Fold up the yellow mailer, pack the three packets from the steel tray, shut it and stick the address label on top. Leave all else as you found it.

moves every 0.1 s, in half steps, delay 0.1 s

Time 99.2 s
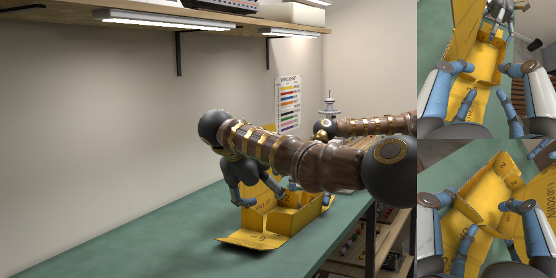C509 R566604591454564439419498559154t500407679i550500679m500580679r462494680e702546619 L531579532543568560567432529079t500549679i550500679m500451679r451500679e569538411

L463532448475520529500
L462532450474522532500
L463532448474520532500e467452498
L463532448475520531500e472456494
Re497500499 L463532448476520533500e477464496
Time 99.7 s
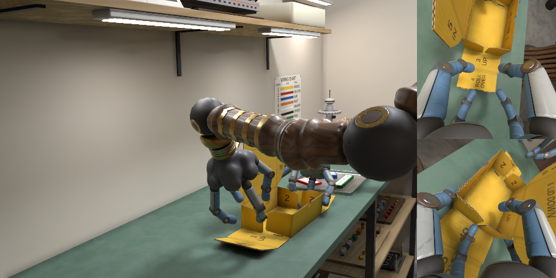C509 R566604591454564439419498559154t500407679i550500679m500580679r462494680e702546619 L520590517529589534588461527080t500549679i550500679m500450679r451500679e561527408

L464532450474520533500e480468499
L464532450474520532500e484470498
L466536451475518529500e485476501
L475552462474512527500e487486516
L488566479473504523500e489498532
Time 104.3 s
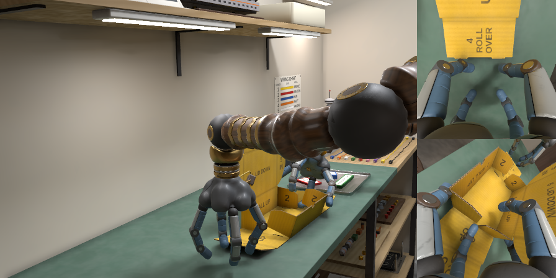C509 R566604591453564439419498559165t500395679i550500679m500580678r463494680e702545619 L508607501500600500599500517080t500549679i550500679m500450679r451500679e557520410

Rt500512500m500498502r491501503
Rt500509500m500495501r488500503
Rt500504501m500490501r488500503
Rt500499501m500488500
Rt500502500m500495499r497500500
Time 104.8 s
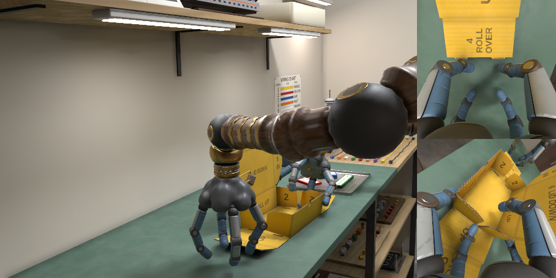C509 R566604591453564439420497559158t500406679i550500679m500583680r462494681e703546619 L508608501500600500599500517080t500549679i550500679m500450679r451500679e557520410

Rt500504500m500495499r496500499
Rt500506500r494500499
Rt500506501m500493499r491500501
Rt500506502m499491500r487500503
Rm499489500r488500503
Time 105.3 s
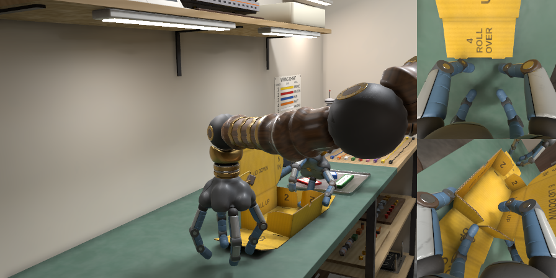C509 R566604590453564439420498559156t500406679i550500679m500582678r464494678e702546619 L508608501500600500599500517080t500549679i550500679m500450679r451500679e557520410

hold
hold
hold
hold
L504514505498500501500
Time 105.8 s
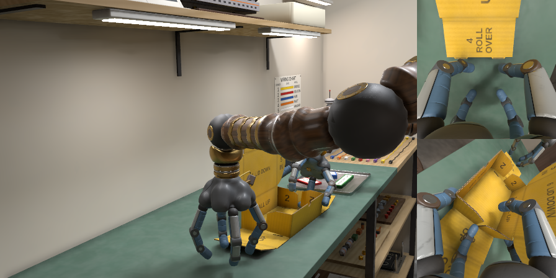C509 R566604590453564439419498559153t500407679i550500679m500580678r463494679e702545619 L508608501500600500599500517080t500549679i550500679m500450679r451500679e557520410

L506528510496500501500
L509520514
L511504513502500499500
L511494511516502492500
L509490507529502480500i504504501
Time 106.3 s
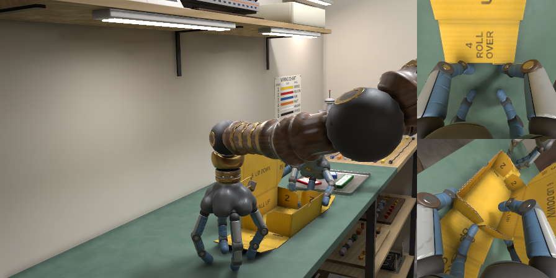C509 R566604591453564439419498559153t500407680i550500679m499580678r463494679e702545619 L509611503501600500599499517079t500548678i546496678m500450679r451500679e558523411

L508488505536502476500i505506501e520522475
L509488507538502475500t500502500
L511488511539500472500i505506501
L512490515539500472500t500501500i505506501
L517492521538502475500i504505501
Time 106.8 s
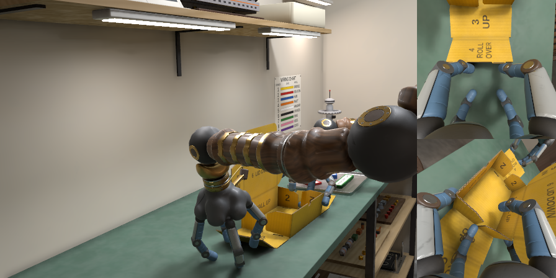C509 R567604591453564439419497559153t500407680i550500679m499580678r463494679e702545619 L512608507524591533595471512080t500550678i549500678m500450679r451500679e565531406

L521492526534502476500
L527494532530500478500e511524524
L531496537529500480500i502501501
L531496542525500482500
L534498543523502483500i501499500
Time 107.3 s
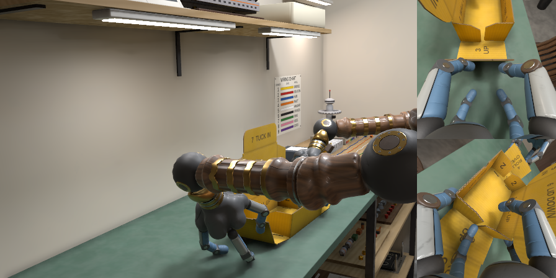C509 R567604591453564439419498559153t500407680i550500679m499580678r463494679e702545619 L518606516541570559586450499081t500550678i552503679m500450679r451500679e570540411

L534490543523502483500
L534482543525500482500i501500500
L534478543518500487500i501500501
L534476543t500500501i501499501e503508514
L533480541e498502507
